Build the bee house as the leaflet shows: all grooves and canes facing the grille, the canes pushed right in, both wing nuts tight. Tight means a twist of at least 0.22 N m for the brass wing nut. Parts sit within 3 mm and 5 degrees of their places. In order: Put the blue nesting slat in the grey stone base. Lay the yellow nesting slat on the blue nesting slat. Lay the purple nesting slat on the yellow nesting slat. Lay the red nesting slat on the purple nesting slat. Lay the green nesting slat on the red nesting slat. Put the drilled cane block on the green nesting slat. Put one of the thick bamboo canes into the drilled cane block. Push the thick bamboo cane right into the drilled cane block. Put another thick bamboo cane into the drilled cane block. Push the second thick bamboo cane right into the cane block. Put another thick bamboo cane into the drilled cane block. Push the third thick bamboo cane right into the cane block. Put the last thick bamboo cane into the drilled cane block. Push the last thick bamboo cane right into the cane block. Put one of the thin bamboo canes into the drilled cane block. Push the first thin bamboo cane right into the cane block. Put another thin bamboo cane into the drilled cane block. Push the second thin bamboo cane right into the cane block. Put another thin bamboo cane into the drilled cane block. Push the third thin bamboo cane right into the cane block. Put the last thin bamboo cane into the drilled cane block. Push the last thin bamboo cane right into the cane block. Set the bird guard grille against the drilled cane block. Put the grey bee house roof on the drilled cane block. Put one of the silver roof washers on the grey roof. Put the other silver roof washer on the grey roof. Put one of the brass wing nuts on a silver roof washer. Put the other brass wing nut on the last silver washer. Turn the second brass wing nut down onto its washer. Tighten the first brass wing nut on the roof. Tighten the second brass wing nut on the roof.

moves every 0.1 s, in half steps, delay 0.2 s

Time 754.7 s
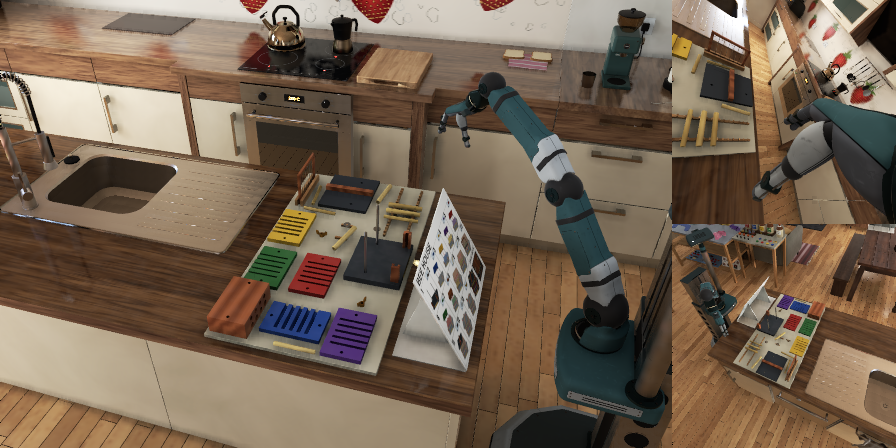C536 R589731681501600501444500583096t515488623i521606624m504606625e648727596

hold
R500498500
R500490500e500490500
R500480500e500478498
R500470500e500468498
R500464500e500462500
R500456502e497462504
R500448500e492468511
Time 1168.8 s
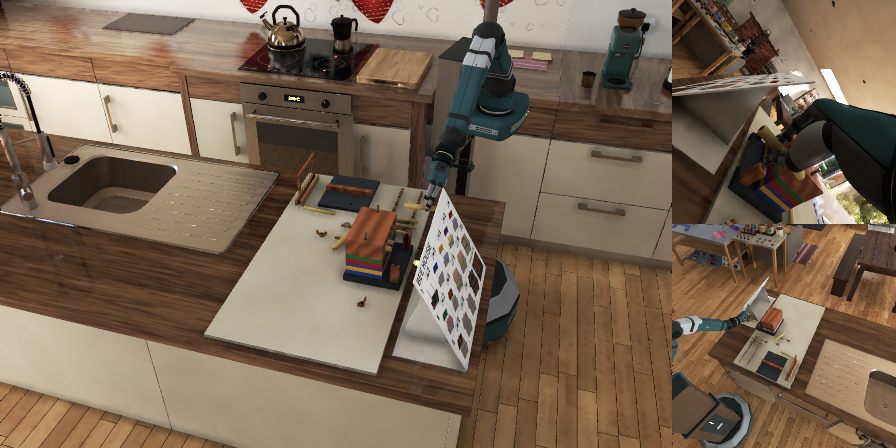C536 R565762631466587464473454415004t515533624i516559625m506545564e618670734

hold
hold
R495500489498500502500 B500500500
R491502475496500501500
R484506453494498503500
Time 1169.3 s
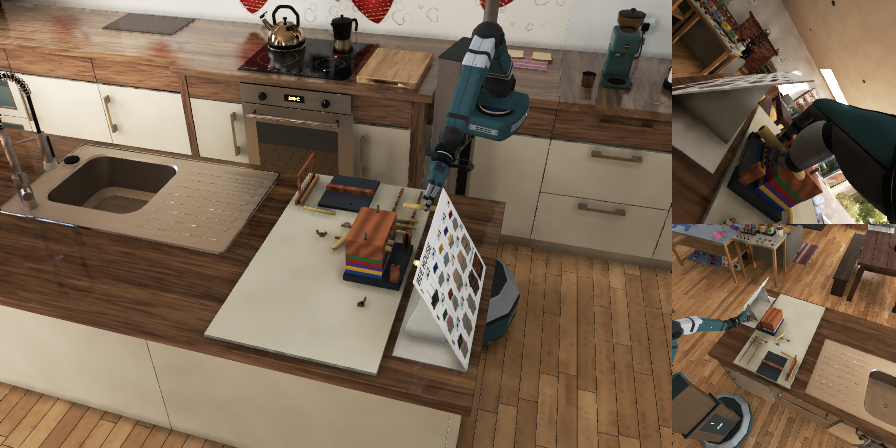C536 R564762631466587464473454415004t515533624i516559625m506545564e618670734

R476510436489498505500
R475522434491498505500
R478536439
R481540445498498502500
R482540453
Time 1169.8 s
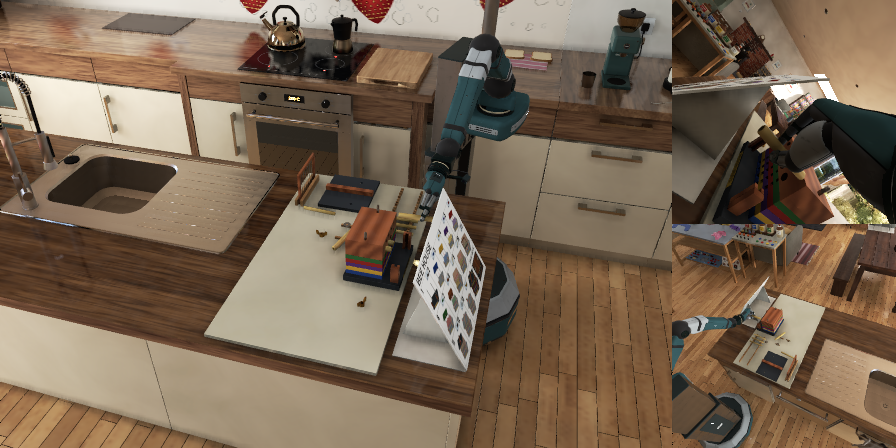C536 R560764620464584459475449418004t515533624i516559625m506545564e614680726

R484532466
R487520480
R493508491
hold
hold
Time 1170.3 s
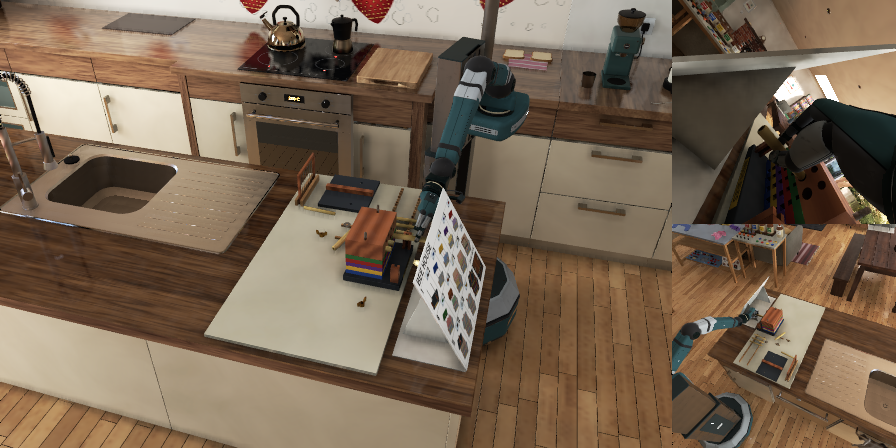C536 R555774608463583458476448418004t515533624i516559625m506545564e611693718

hold
R496500501
R492500501
R492500503500500500500
R492500503
R492498501500500500500
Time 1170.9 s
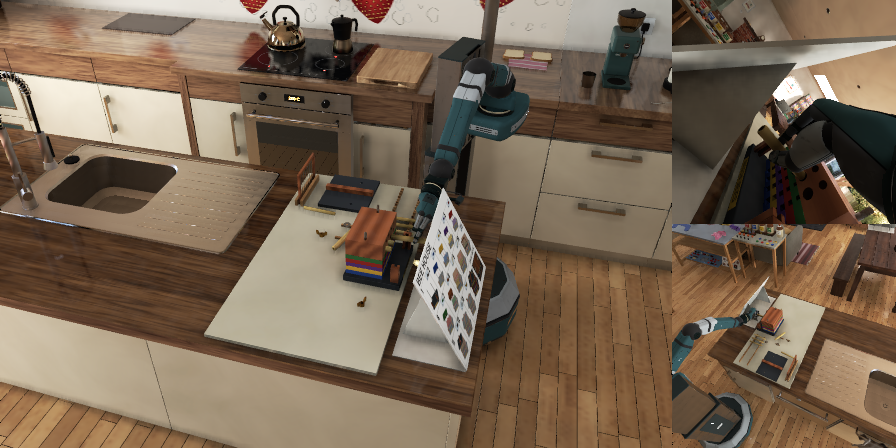C536 R553774607463583458476448418004t515533624i516559625m506545564e610694718

R494500501
R498500502500500500500
hold
R500498500
hold
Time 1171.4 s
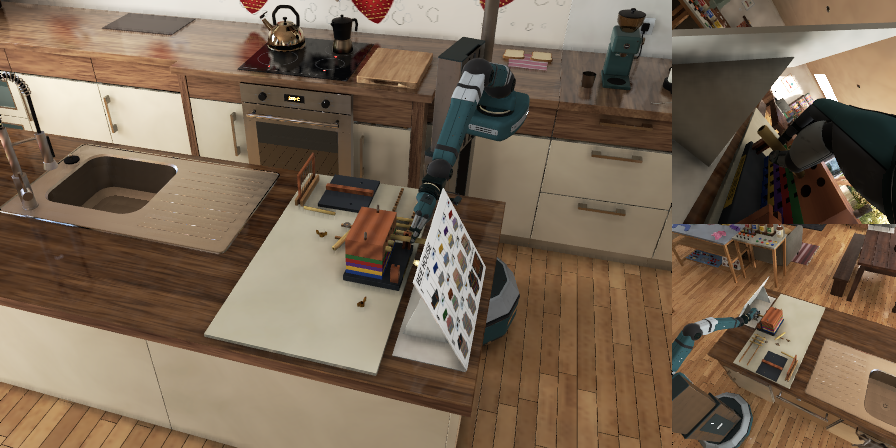C536 R552774608462583459475448418004t515533624i516559625m506545564e610695718

R498500500
R492500501498502502500
R483500504
R471500508500504502500
R462500511504504501500
R464500511504504501500
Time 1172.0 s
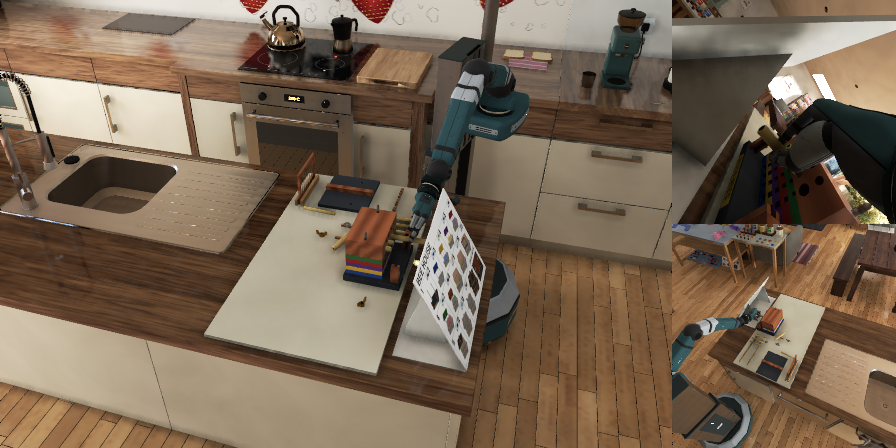C536 R550774608462582458475447419004t515533624i516559625m506545564e609695718

R473500508504504501500
R485500506
hold
hold
hold
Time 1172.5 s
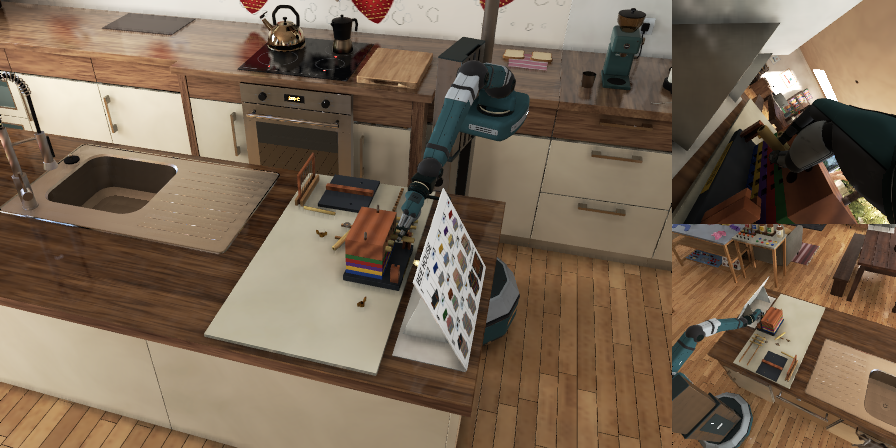C536 R542774610460583462473449418004t515533624i516559625m506545564e606697719

Rt500508498i501493498m500500499
Rt500503499i500497499
Rt500499500i500501500m500500501
Rt500497500i499503500m500500501
Rt500495500i499505500
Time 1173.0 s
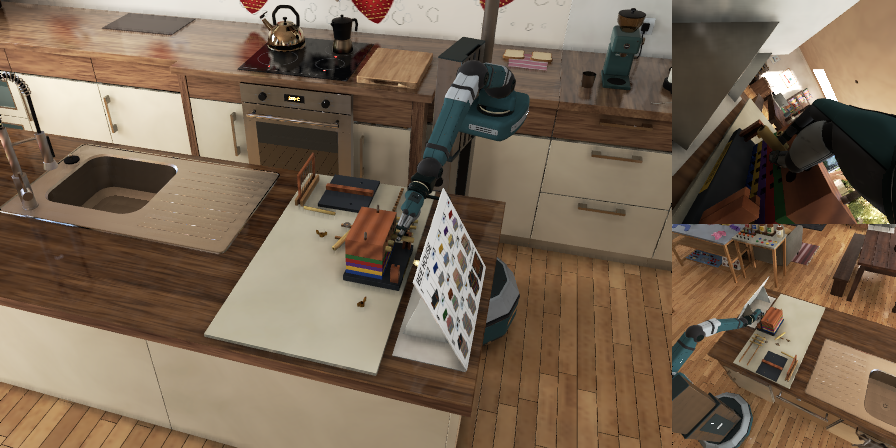C536 R542774610460583462473449418005t515532624i516559626m506545563e606697719

Ri500504500
Rt500499500i500503500m500500502
hold
Rm500498505
Rm500499504
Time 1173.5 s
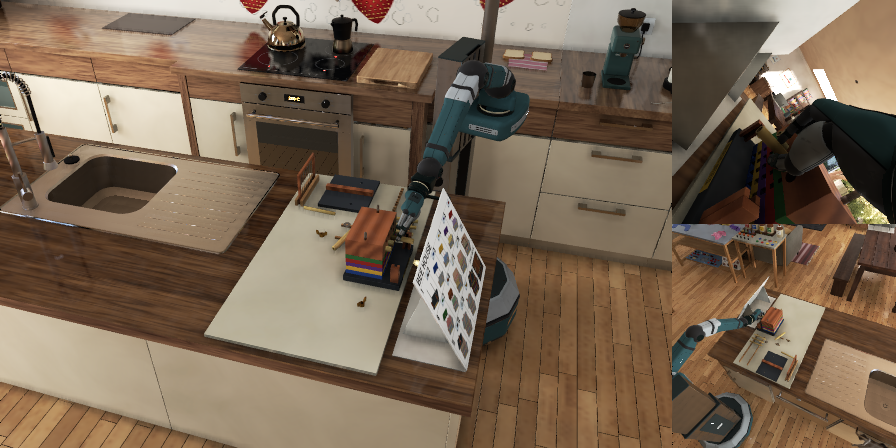C536 R542774610460583462473449418012t515528624i515565626m506545565e606697719

R502500500500500500500
R513500496500498500500m500500502
R525498491500496500500m500500502
R544500486500494500500m500500502
R557500483500492500500m500500502
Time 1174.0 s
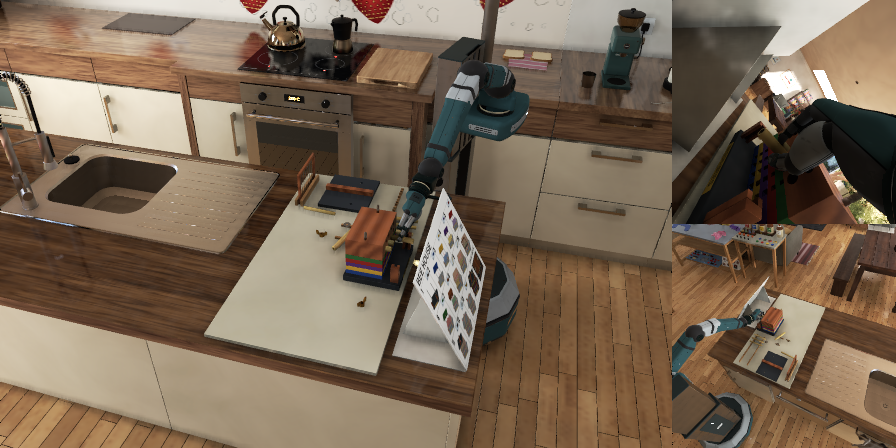C536 R543774610460583461473449418011t515529624i515565626m507543569e607696719

R548502488500494500500m500500502
R533502496500496500500m500500502
R521506507m500500502
R514508516
R504508519
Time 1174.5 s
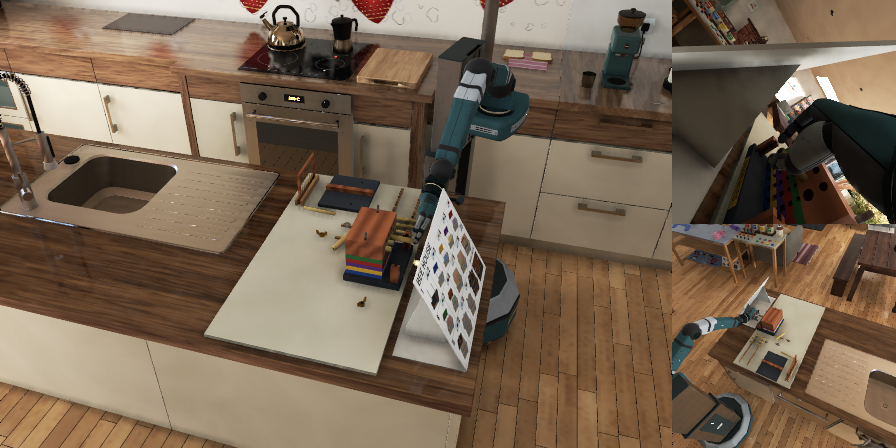C536 R554775607462583459478449417011t515529624i515565626m507543572e611694718

R492506517500502500500
R472502514500504500500
R457500516500506500500
R449500517500508500500
R449500517500508500500
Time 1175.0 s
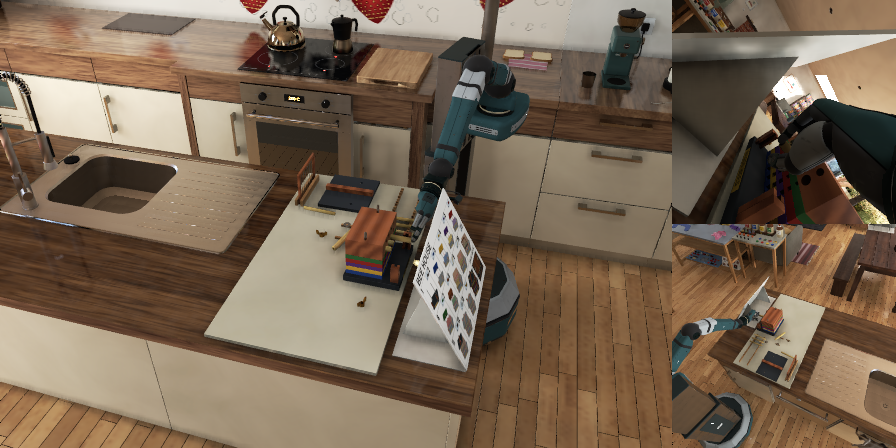C536 R553776611461583460477449417011t515529624i515565626m507543574e610692719

R462500511500506500500
R477500507
hold
hold
R498500502
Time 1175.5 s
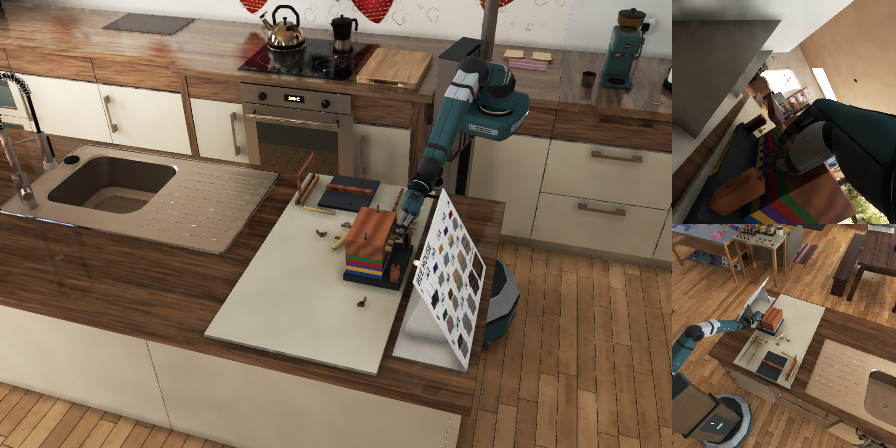C536 R542776615459583462472449419011t515529624i515565626m507543574e606694720

hold
hold
Ri499501500
R504500499i499500500
R512500498
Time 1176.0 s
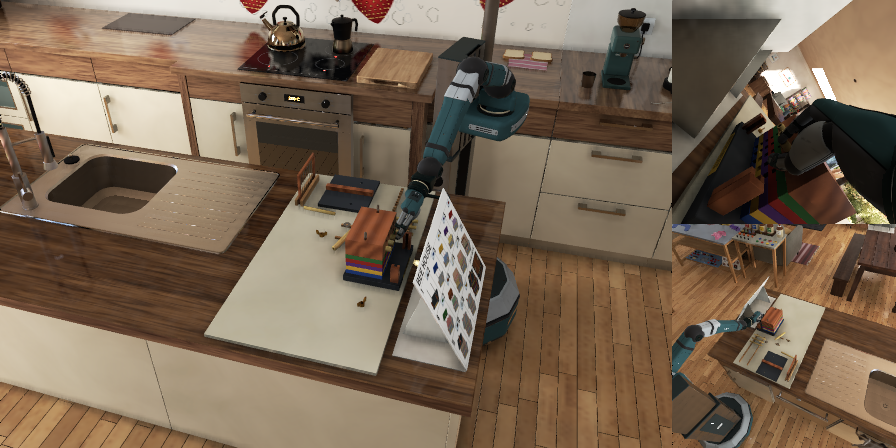C536 R542776615459583462472449419011t515529624i516565626m507543574e606694720

R518496498500498500500
R520492503
R520484515i500499500
R522472529
R529462542504498501500
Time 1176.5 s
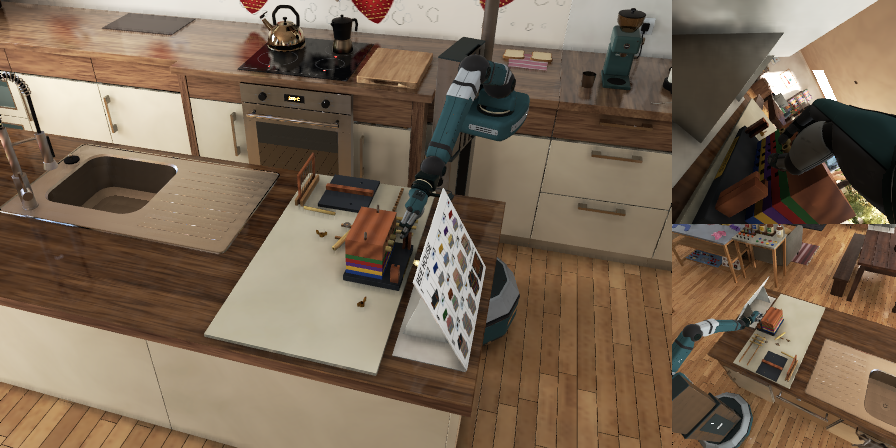C536 R546775615460583461473449418011t515529624i515565626m507543574e607692721

R537460553510496503500
R539474552517492508500
R539498542528486514500
R538516531538480517500
R539524527542476520500
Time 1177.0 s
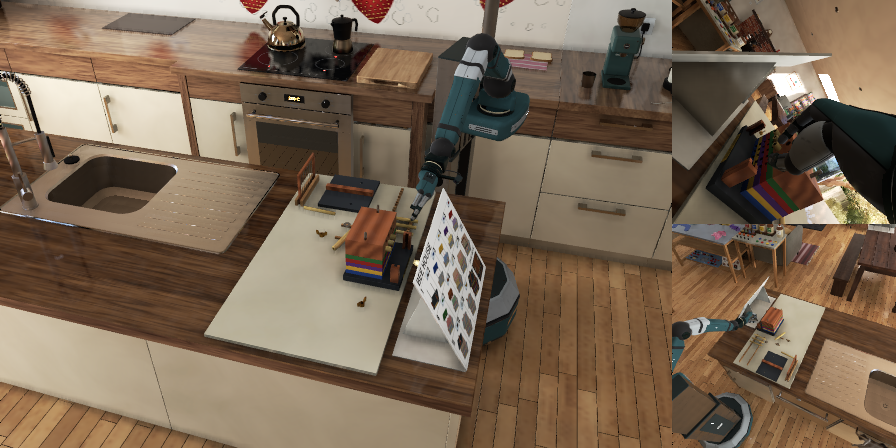C536 R555767627457584467480455413010t515529624i515564626m507543574e613678728

R539528527542472520500
R537528527542470520500
R537530527540470518500
R537530527538468517500
R535528527536468515500
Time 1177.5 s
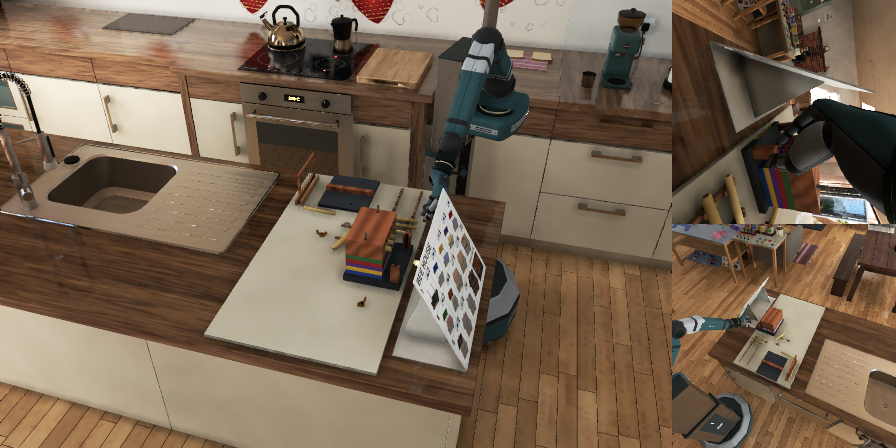C536 R564774636447584487509489401010t515529624i515564626m507543574e617674730

R533524527533470512500
R526520520525476509500
R516512512517484506500
R509506507510490503500
hold
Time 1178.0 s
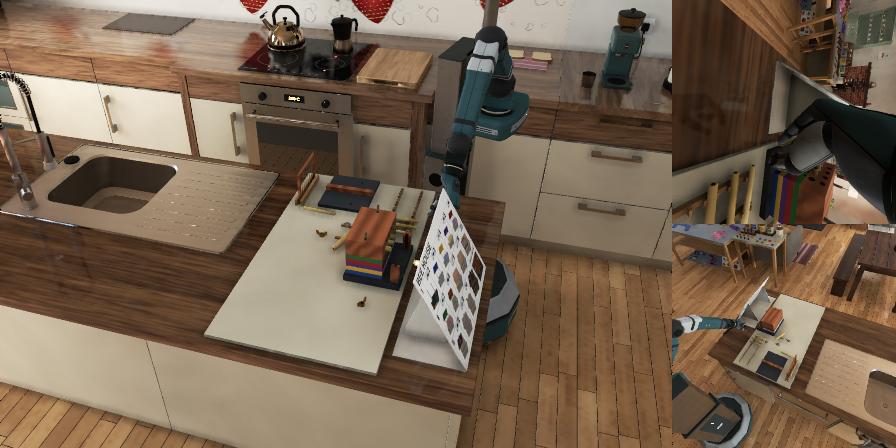C536 R572781643439579495533520408010t515529624i515564626m507543574e620673730

hold
R500500500
hold
B498500501
B493500503
B485500506
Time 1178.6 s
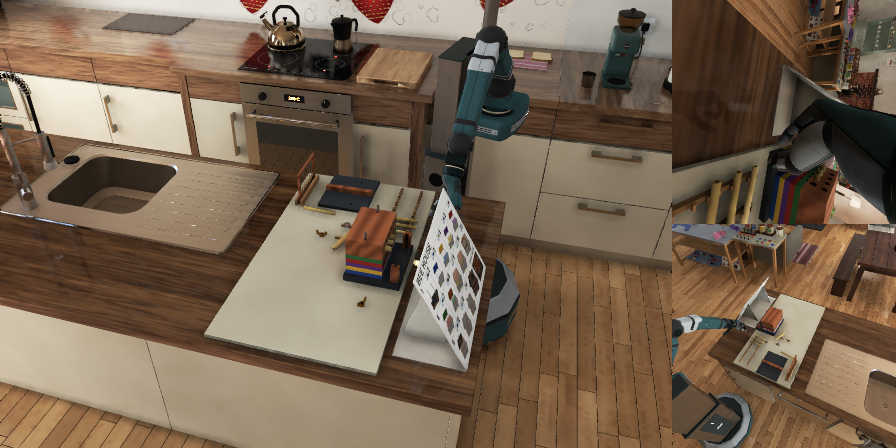C536 R573781643438579495536522409010t515529624i515564626m507543574e620673730

B476500510
B468500514
B461499517
B454499520
B447499521
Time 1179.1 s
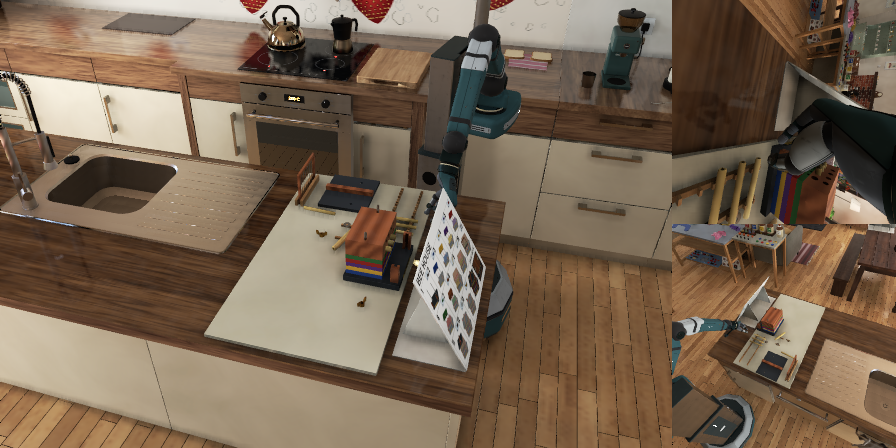C536 R570781646438579494538523410010t515529624i515564626m507543574e614673735

R500500500 B442499523
B437499526
B434498527
B431498529
B430498529
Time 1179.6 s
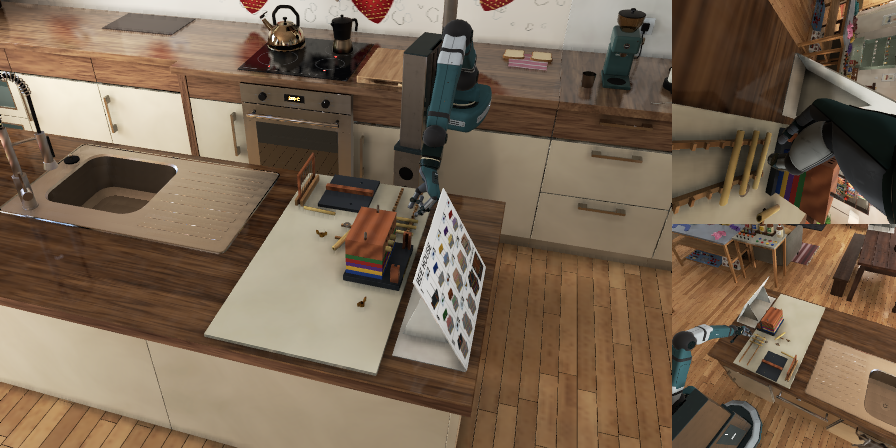C536 R556781656439579488546522414010t515529624i515564626m507543574e594673747

B429498529
B428498530
B429498529
B432498528
B435498526
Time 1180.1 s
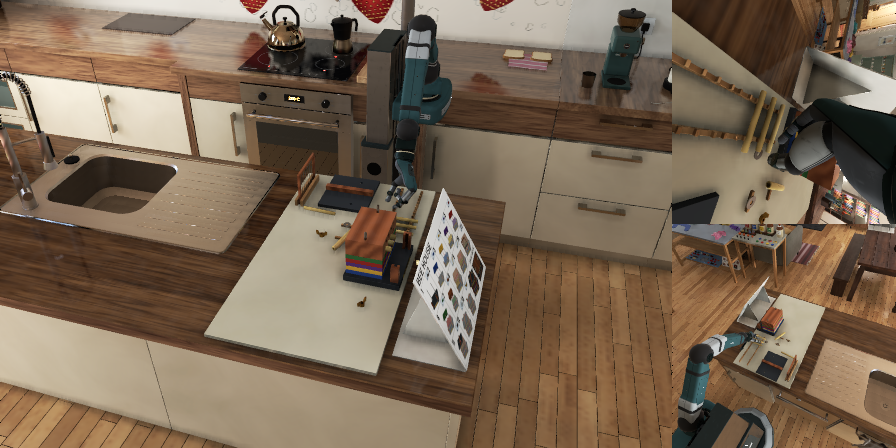C536 R541781665441579482554522419010t515529624i515564626m507543574e566673761

B439499525
B444499523
B450499522
B456499519
R500500500 B462499515
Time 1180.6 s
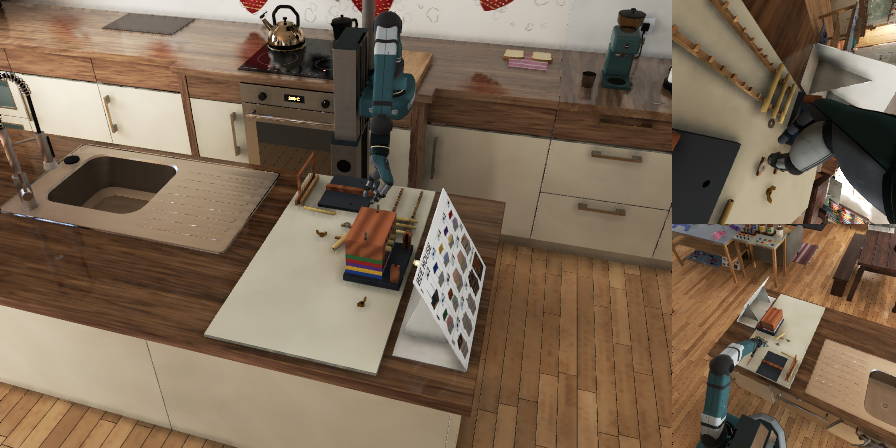C536 R523781673443579476562522425010t515529624i515564626m507543574e539673771

B470499512
B478500508
B486500504
hold
hold
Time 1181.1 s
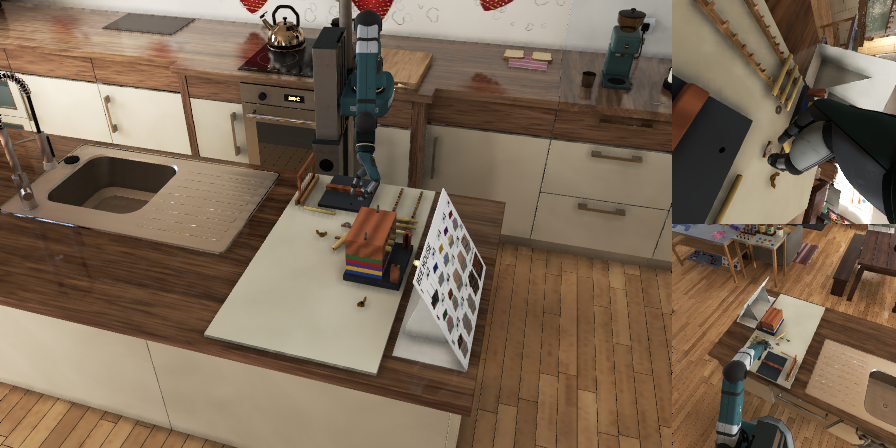C536 R512781678445579473567522429010t515529624i515564626m507543574e524673776

hold
hold
hold
hold
hold
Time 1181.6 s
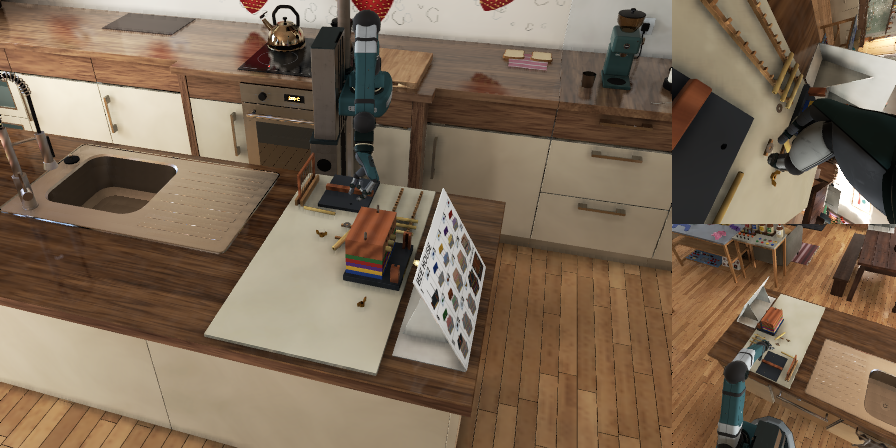C536 R511781678445579473567522429010t515529624i515564626m507543574e523673776

R499502490
R497504477
R495510459
R492514438
R490516422
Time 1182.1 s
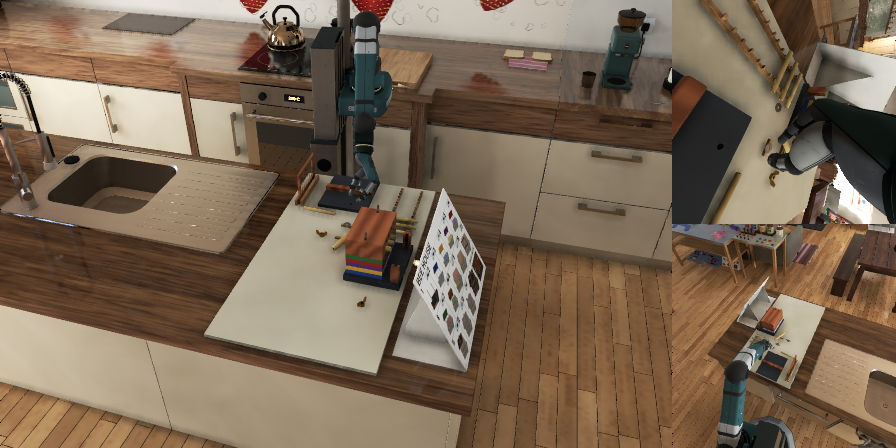C536 R511781676445579473567522429010t515529624i515564626m507543574e523674775

R492518412500500500500
R493518418
R493516430
R495510451498500500500
R498506469
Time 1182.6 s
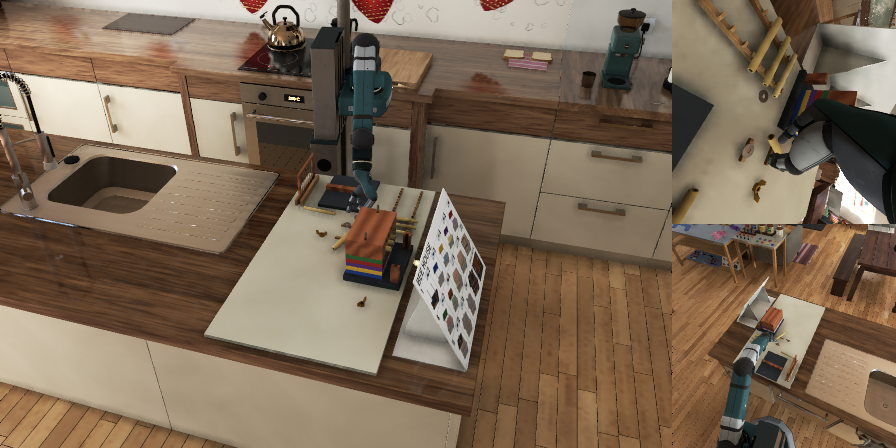C536 R509785657444579474567523429010t515529624i515564626m507543574e522690763

R500502486
hold
hold
hold
R504508501
R508516503
